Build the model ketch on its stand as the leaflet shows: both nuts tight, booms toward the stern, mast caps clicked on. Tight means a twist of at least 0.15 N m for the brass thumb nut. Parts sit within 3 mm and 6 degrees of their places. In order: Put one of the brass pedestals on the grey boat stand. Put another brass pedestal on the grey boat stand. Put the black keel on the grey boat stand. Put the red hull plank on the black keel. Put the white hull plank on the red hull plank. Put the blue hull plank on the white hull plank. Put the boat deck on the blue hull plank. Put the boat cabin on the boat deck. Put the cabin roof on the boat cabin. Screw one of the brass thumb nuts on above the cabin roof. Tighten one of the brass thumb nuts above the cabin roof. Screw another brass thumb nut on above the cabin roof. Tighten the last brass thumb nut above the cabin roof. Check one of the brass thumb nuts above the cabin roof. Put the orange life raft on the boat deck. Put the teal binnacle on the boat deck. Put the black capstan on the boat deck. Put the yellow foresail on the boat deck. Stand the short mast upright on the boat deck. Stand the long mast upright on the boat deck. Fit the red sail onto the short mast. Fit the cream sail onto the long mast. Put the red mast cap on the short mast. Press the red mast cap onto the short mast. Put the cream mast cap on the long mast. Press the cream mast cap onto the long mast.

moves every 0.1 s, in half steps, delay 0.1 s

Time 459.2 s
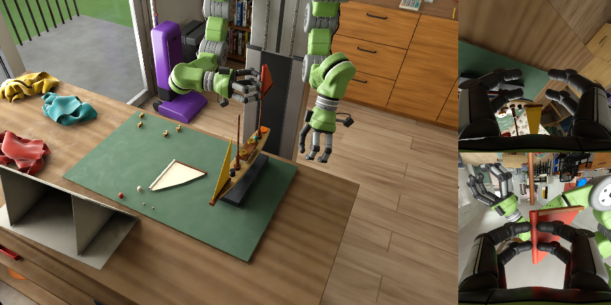C543 R525653485598498480520499598005t518489631i518510630m482510630r482489632e485671570 L558682439480590462509463408037t519527631i518474631m482474631r482526631e575663530

R500504500
R499508502
R499510502
R500512502
R500510502
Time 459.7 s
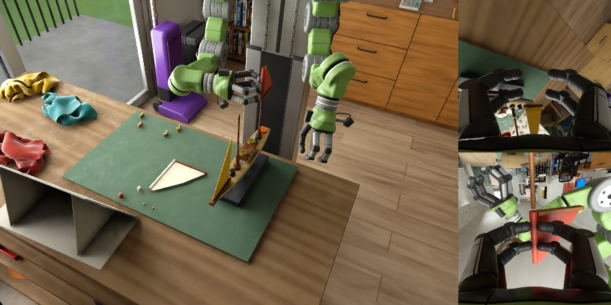C543 R525655485598498481519499598005t518489631i518510630m482510630r482489632e485671570 L558682439480590462509463408037t519527631i518474631m482474631r482526631e575663530

R500510502502500501500
R500512502
hold
hold
Rt501505495i500496499r500513491
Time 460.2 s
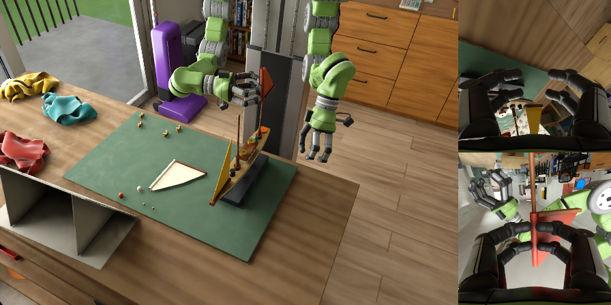C543 R525656485598498481519499598000t518491630i518505627m482511630r482489631e485671570 L558682439480590462509463408037t519527631i518474631m482474631r482526631e575663530

Ri500497499r500511493
hold
hold
hold
hold
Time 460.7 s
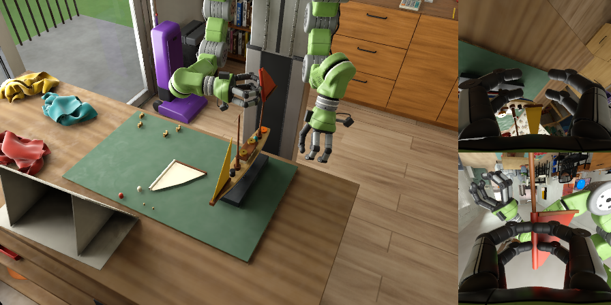C543 R525656485598498481519498598000t519492628i518504627m482511630r482489631e485671570 L558682439480590462509463408037t519527631i518474631m482474631r482526631e575663530

Rt499501499i500499499m500491495r500510494
Rt499498501i500504502m500497498r500504498
hold
Ri500503502m500496498
Rt500502499i500497499m500492496r500508495
Rt500504497i500493496m500489494r500511493
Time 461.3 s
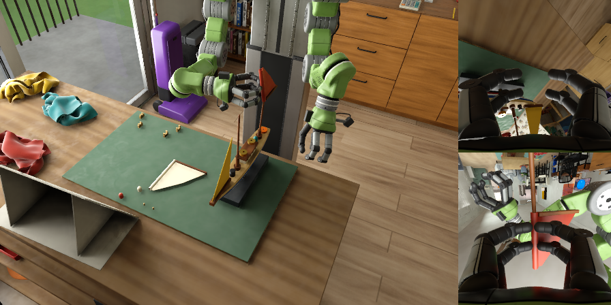C543 R525656485598498481519498598002t518490629i518508628m482511630r482489631e485671570 L558682439480590462509463408037t519527631i518474631m482474631r482526631e575663530

Rt500504498i500494497
Rm500490494r500511494
Rt500498502i500503502m500496498r500504498
Ri500504502
hold
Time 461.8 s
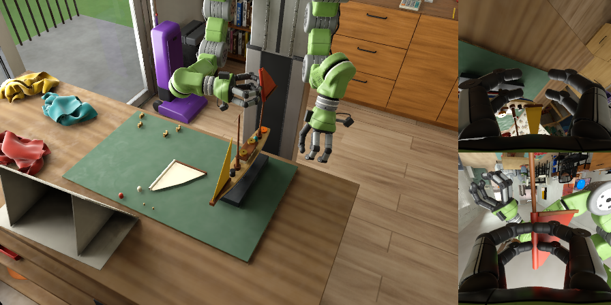C543 R525656485598498481519498598000t518491629i518506628m482511630r482489631e485671570 L558682439480590462509463408037t519527631i518474631m482474631r482526631e575663530

Rt500501499i500499499m500494497r500506496
Rt500503498i500494497m500491495r500510494
Rt500504497i500493496m500489494r500511493
hold
R499498502499500502500t500501500i500499500m500492496r500508496
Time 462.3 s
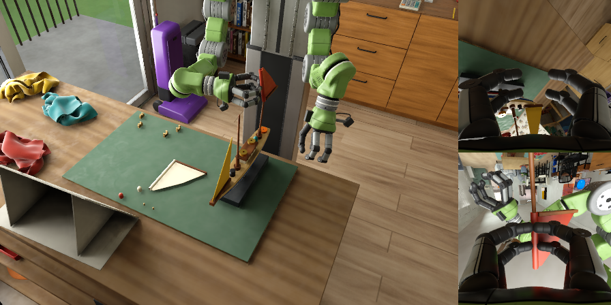C543 R525656485598498481519498598000t518492628i518504627m482511631r482489631e485671570 L558682439480590462509463408037t519527631i518474631m482474631r482526631e575663530

R499498502499500506500t500497501i500504502m500497498r500504498
R499496502500500510500
R499496502501500512500
R499498502501500512500t500502499i500497499m500493496r500508496
R499498502501500512500t500505497i500493496m500489494r500511493
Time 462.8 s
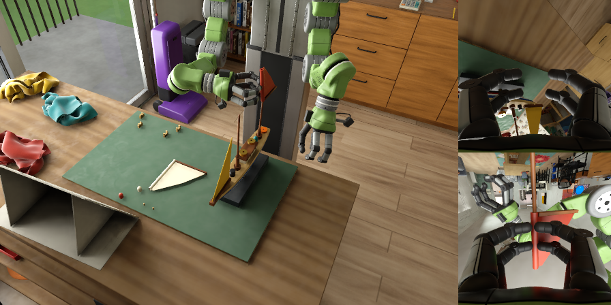C543 R525656485598506481519500598003t518489629i518508629m482511630r482489631e484670569 L558682439480590462509463408037t519527631i518474631m482474631r482526631e575663530

R499498502501500512500t500505498
R500498502500500510500i500496498
R501498504t500498502i500503502m500495498r500505498
Rt500497502m500496499r500504498
hold
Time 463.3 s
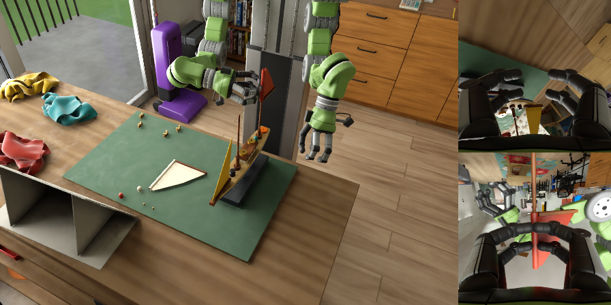C543 R525656485597514481519500598000t518491629i518506628m482511631r482489631e484670568 L558682439480590462509463408037t519527631i518474631m482474631r482526631e575663530

R500500502t501500500i500500499m500494497r500506497
Rt500504497i500495497m500491494r500509494
Rt500505497i500494496m500489493r500511493
hold
Rt500500501i500500501m500493496r500507496
